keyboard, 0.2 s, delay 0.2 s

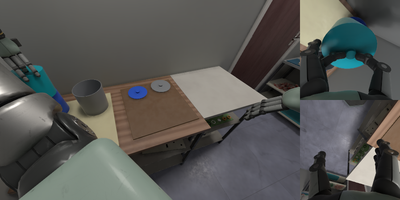R 416 326 210, 0 100 0, -76 0 64, 126, tips 0 -75 145, 23 74 147, 0 74 147, -23 74 147. L -605 293 490, -7 100 5, -82 -8 56, 20, tips 0 21 131, 23 -78 145, 0 -17 132, -23 -77 145. Base. Head 40 45. Camera 629, 0 71 70, 100 0 0

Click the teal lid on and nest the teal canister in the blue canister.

L> a9 f3 w7 x15
